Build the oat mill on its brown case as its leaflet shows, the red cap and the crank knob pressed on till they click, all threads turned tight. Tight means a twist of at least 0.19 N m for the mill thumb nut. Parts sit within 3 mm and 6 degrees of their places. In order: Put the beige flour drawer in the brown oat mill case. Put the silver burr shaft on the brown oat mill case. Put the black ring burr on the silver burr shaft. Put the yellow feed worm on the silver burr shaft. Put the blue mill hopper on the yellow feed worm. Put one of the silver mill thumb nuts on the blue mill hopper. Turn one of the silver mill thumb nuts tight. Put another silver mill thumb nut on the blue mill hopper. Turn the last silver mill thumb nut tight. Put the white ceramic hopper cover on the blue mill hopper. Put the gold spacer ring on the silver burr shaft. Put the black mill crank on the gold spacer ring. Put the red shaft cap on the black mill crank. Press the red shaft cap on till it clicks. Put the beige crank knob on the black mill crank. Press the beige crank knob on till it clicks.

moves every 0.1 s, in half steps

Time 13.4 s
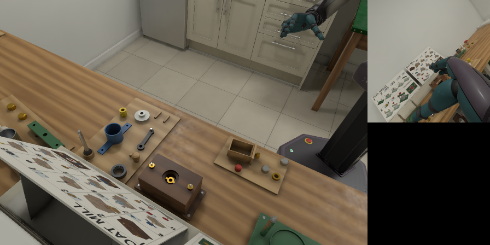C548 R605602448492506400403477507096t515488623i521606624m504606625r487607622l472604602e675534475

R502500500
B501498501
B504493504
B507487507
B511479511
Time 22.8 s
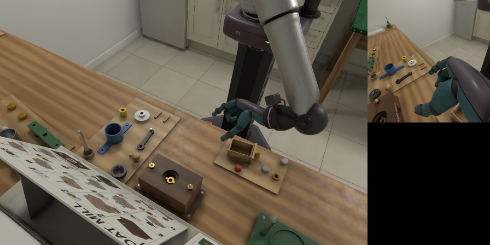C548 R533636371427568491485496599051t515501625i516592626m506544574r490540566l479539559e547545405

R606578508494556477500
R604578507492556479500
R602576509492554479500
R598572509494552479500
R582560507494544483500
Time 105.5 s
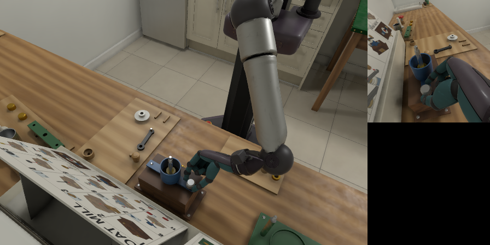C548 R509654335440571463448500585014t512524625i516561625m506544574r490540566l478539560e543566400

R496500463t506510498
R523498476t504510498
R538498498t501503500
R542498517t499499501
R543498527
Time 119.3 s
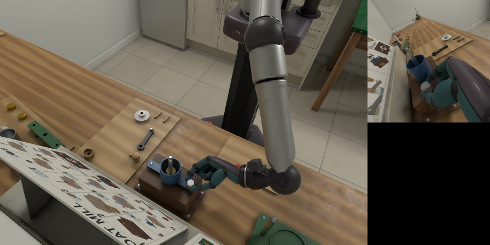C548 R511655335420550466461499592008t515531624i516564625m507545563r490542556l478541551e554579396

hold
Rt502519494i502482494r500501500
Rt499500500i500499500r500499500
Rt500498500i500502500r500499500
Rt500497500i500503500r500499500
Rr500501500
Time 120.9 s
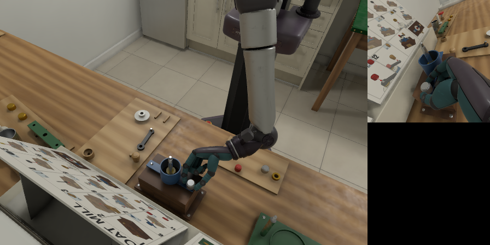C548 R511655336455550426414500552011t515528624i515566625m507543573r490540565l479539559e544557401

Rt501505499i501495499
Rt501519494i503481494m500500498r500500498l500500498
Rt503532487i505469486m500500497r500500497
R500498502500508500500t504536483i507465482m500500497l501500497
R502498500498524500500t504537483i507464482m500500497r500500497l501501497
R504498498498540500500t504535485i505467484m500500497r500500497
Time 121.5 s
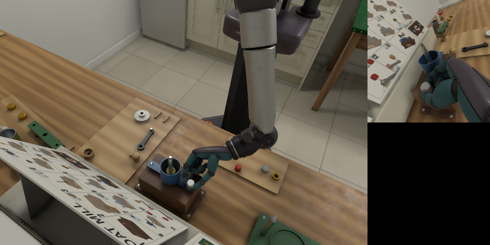C548 R511655335453550427416500554008t515530624i516563625m507544571r491540562l479540556e545557401

R506498497500552500500t504528489i505473488m500500497l500500498
R506498497500556500500t504529488i505471487m500500497r500500497l500500498
R506500497500556500500t506532486i507467484m500500497l500500498
R504500496500556500500t507534484i507465482m500500497r499501497l500501498
R502500496500556500500i506463481m500500497l500501498
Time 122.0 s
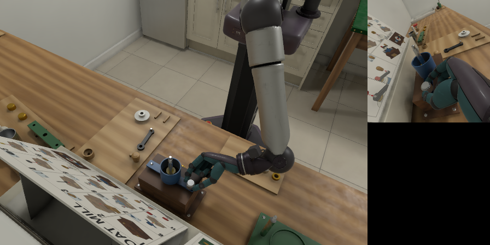C548 R511655335430550449441500581007t512532623i516564625m507544566r490540558l479540553e550568398

R504500498500548500500t509534484
R502500500500532500500t509533485m500501498r500501499l500501499
Rl500501499
Rr500501499
hold
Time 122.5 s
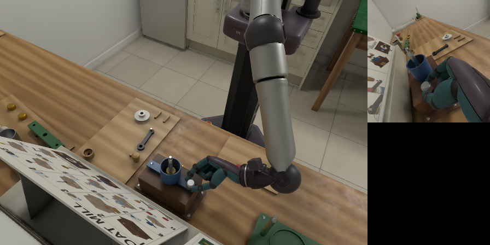C548 R512655335421550465460500592007t512533623i516565626m507545563r490542556l478542551e554578396

hold
Rt506519494i503478492r500501500
Rt500502500i500498500r500500501
Rt500498500i500502500r500499500
Rt500496500i500504500r500499500
hold
Ri500502500
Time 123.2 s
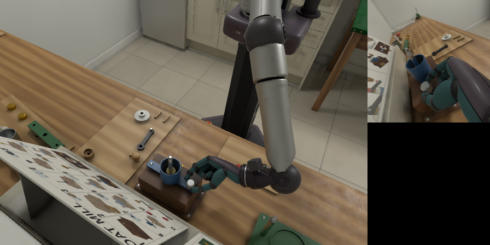C548 R511655335421550466460500592013t512528623i517569626m507545563r490541556l478542551e554579396

R498498504500492500500
R497498506500472500500
R493496509500448500500
R491496513500424500500t500499500m500499502r500500502l500499501
R490496515500416500500t502498501i499499500m500499506r500498503l500498504
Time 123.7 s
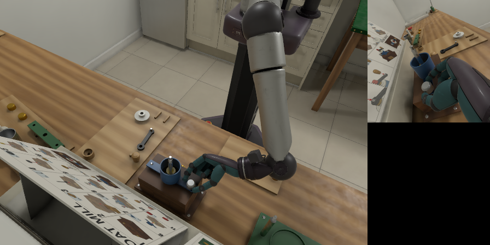C548 R511655335427550452445500584014t512528623i517569626m507545563r490541556l478542551e549568398

R492498515500422498500r500499506l501497504
R496500514500442498500t503503501i499494499m499500509r500500508l501498507
R499502510500466498500i500493499
Rt501504500
R500500504
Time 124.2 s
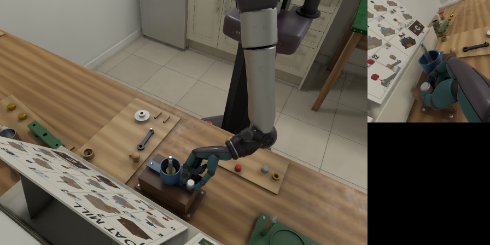C548 R511655336455550426414500552011t515528625i516565626m506544574r490541566l479539559e545556402

Rt501518494i502483494m500500498r500500498l500501499
Rt503532487i505470486m500500497r500500497l501500497
R500498502500506500500t504537482i507464481m500500497l501500497
R502498500500522500500t504536483i507465482m500500497r500500497l501500497
R504498498500538500500t504536483i507465482m500500497r500500497
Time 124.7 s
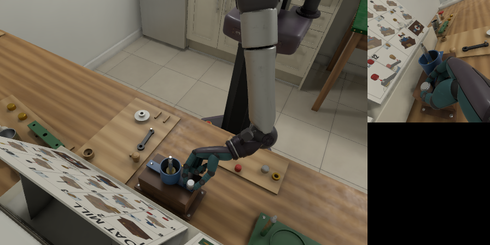C548 R511655335453550427416500554008t515531624i515563625m506544571r490540563l479539556e545557401

R506498497500550500500m500500497l500500498
R506500497500556500500t504534484i507466483m500500497r500500497l500500498
R506500499500556500500t505533485m500500497l500500498
R506502499500558500500t507534484i507463481m500500497r500501497l500501498
R506502499502558500500m500500497l500501498
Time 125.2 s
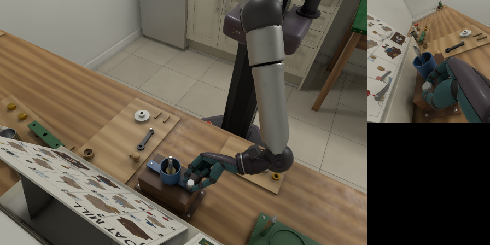C548 R511655334430550448441500580007t512532623i516564625m506544566r491541558l479540553e550568398

R508502501502550500500
R506500505500534498500t509533485m500501498r499501499l500501499
R505500507500518500500
hold
Rr500501499l500501499
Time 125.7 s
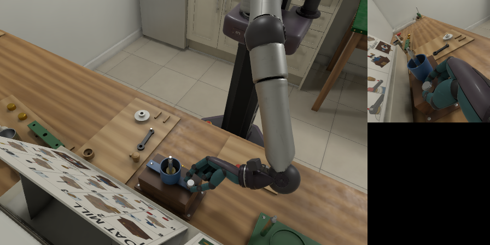C548 R511655334421550465460500592007t512533623i517564626m506545563r490542557l478541551e554578396

hold
Rt508528488i504468484
Rt503512496i501486495
Rt500499500i500501500r500499501l500499501
Rt499497500i499503500
Rt499496500i500504500
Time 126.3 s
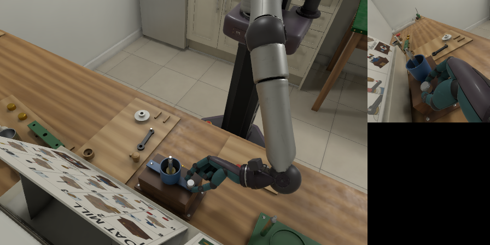C548 R512655335420550466460500592011t513529623i517567626m506545563r490542557l478541551e554579396

Rt500495500i499504499m500499504r500500503l501499502
Rt502495501i499502500m500500506r500499504l501497503
Rt503497501m500500506l501499505
Rm500500506r500498504
Ri499499500m500500502l500500503
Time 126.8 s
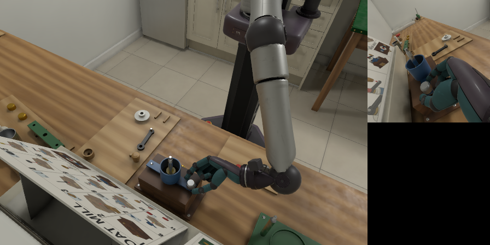C548 R512655335420550466461500592018t515524624i516570626m506544571r490540562l479539556e554579396

Rm500500502r500499503
Rm500500502l500500502
Rr500500502
Rm500500502r500501501l501500502
Rr500501501
Rm500500501r500501501
hold
R505494507
R519480512
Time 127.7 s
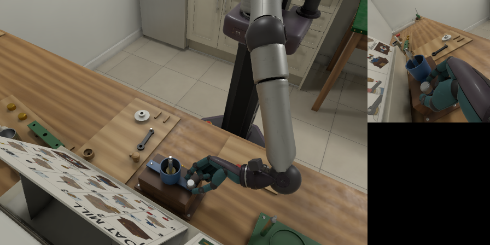C548 R512655335420550466461500592017t515524624i515569626m506544574r490540566l479539560e554579396

R540470523500494498500t500496500i500504499
R559468533502480496500
R572476542505462494500i500503500
R573490550509444495500
R570504554509430493500
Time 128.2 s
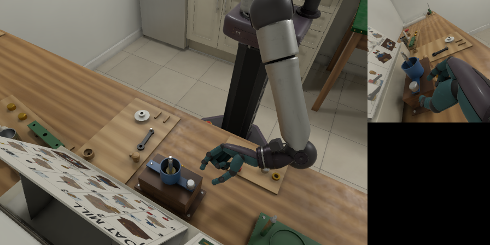C548 R525651341431553451441499581023t515520624i515573625m506544574r490540566l479539560e554563397

R568514556511422491500
R568518554513418491500
R568520554513418491500
R569520552515418494500
R567520552515418494500
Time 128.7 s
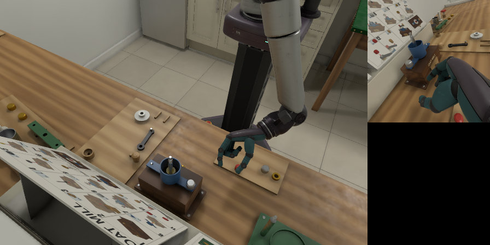C548 R540655350470561426407497535023t515520624i515573626m506544574r490540566l479539560e553548401

R567520550515418496500
R567520548514418498500
R567520546514418500500
R570520544514418500500
R570520544514418502500
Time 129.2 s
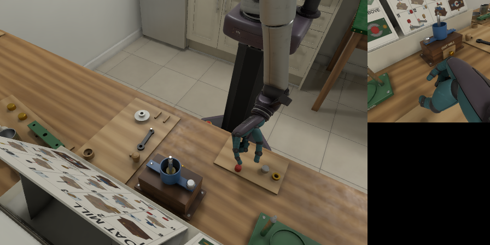C548 R555659358510568428401498484023t515520624i515573626m506544574r490540566l479539560e553543404

R568518542514420502500
R560516537512428501500
R547512529510442501500
R534508520508458501500
R519504512
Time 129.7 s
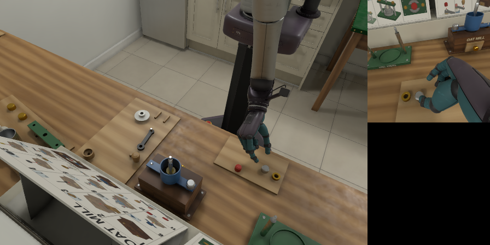C548 R568663365541574447421500439023t515520624i515573626m506544574r490540566l479539560e551542405

hold
hold
hold
R505516494
R509534489
R516546484
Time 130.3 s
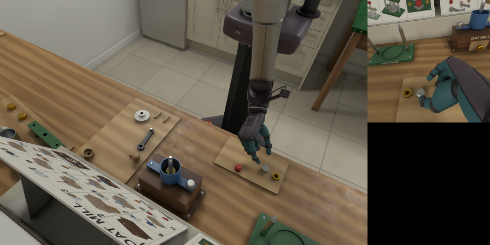C548 R569665365542575448422500437023t515520624i515573626m506544574r490540566l479539560e551543404

R516548484t500505500i500495500
R514542483
R511538487t500505500i500494500
R507524491t500504500i500494500
Rt500503500i500494500
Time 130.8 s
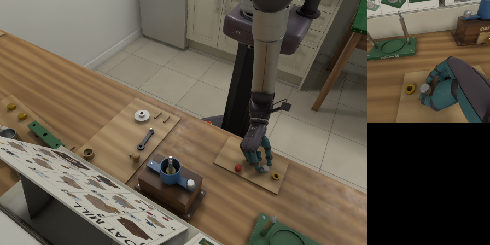C548 R572674361542575448422501437014t515526624i515567626m506544574r490540566l479539560e552552400

R502502500t500503500i500494500
Rt500499500i500494500
Rt501505499i501493498l500500499
Rt501512497i502488496m500500497r500500497l500500498
Rt502519495i503484494l500500497
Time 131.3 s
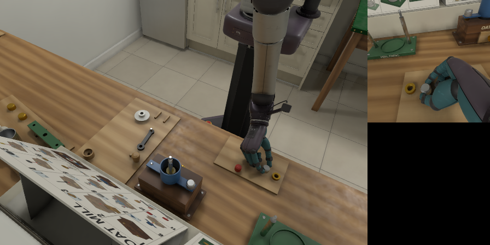C548 R572674361542575448422500437011t515527624i515562626m506544573r490540565l479539559e552553400

Rm500500497r500500497
R500492502t501518495i502484494m500500497r500500497l501501497
R500478502m500500497r500500497
R492458501498498500500m500500497r500500497l501501498
R478438500498496500500t502518495m500500497r500500497l500500498
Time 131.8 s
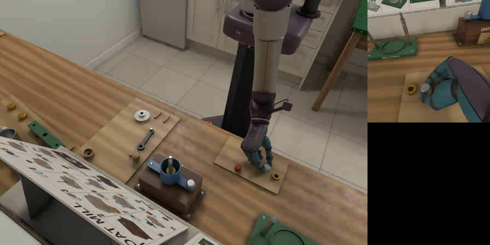C548 R572672361542574448422500437010t514528624i515562625m506544568r491540560l479540555e552550401

R454422497500492500500
R426412494500488500500m500500497r499501497l500500498
R404404491500484500500
R392402490500482500500m500500497l500501498
R388400490500482500500
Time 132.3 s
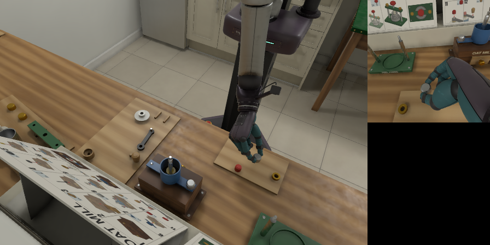C548 R558655359547574452428500431010t514528624i515562625m507544564r490541557l479540552e542532413

R390400490500482500500m500501498r500502499l500501499
R388400490500482500500
R388400490500482500500e435440612
R388402490500482500500e435454612
R392404492500482500500e438468608
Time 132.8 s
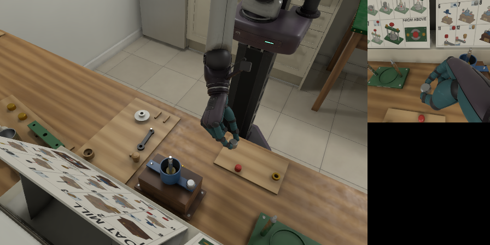C548 R536635357553574458437501422011t514528624i515562625m507545562r490543556l478541551e528517435

R390406490500482502500e454476591
R386408489500480502500e479480558
R381424489500478502500e491494523
R375458488500476500500
R374504490502476500500
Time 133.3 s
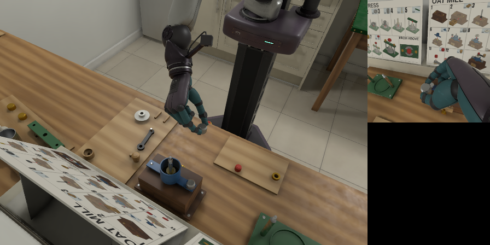C548 R513618354557574465449499414011t514528624i515562625m507545562r490543556l478541551e523514447

R382554491502478498500
R396588493502478500500
R408608492500480500500
R414612493500482500500e432632460
R420612491500484500500e440640463
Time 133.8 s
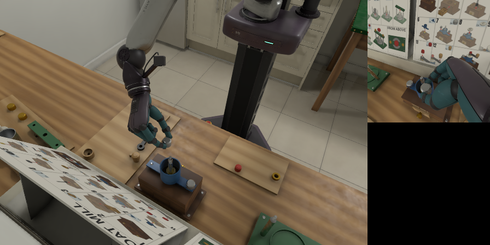C548 R492631353562574475462501408011t514528624i515562625m507545562r490543556l478541551e510535438

R430602494500486500500e451632472
R452584497
R474560499498494502500
R490532501
hold
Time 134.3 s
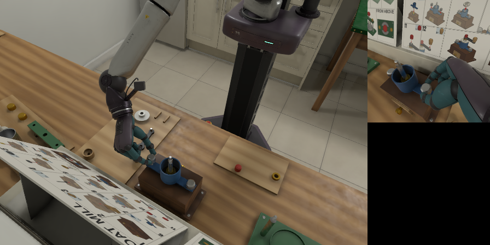C548 R481650352564574480470500405011t514528624i515562625m507545562r490543556l478541551e503555434

hold
hold
hold
Rt503518495
R502498500
R504498500
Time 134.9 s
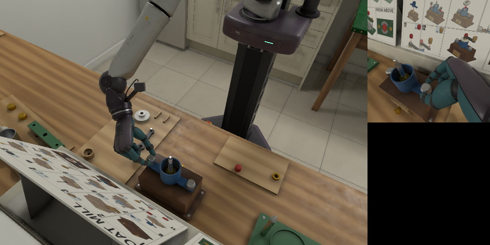C548 R481651352563575480470500405011t515528624i515562625m507545562r490543556l478541551e503556434

hold
hold
hold
R500504500500500496500
R500510500501500494500
R500516500
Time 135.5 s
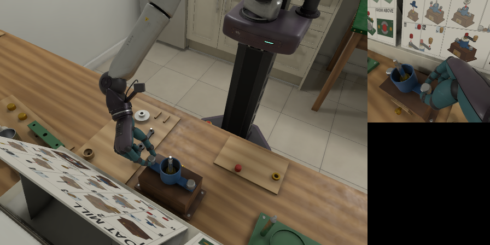C548 R481651351565574480469501405011t515528624i515562625m507545562r490543556l478541551e502557433

R502514502500502496500
R502508502500516500500
R504502504500532500500
R503500506500544500500
R505502509500550500500
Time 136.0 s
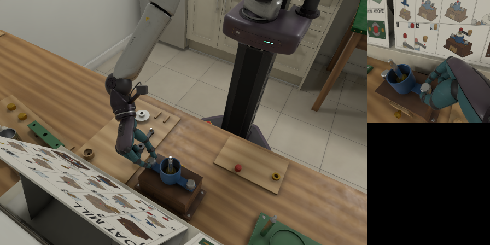C548 R481653351563573473460501408011t515528624i515562625m507545562r490543556l478541551e502554435

R505500509500550500500e489458543
R505500507500550500500e483470548
R505500507500550500500
R507500507500550500500
R509500507502548500500e502476514
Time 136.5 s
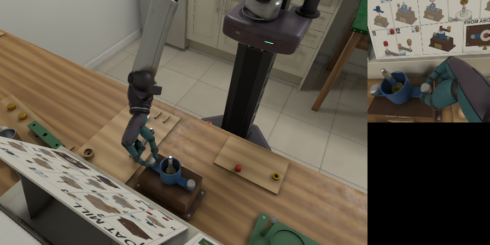C548 R481653352548572451428501431011t515528624i515562625m507545562r490543556l478541551e499547445

R510502505502544498500t501516495i502486495e532466469
R508500505502534500500t501507498i501493498e542468450
Rt500499500i500499500
R500498504500506502500t501496501i500501500
R497498506498492500500t501495501i500502500
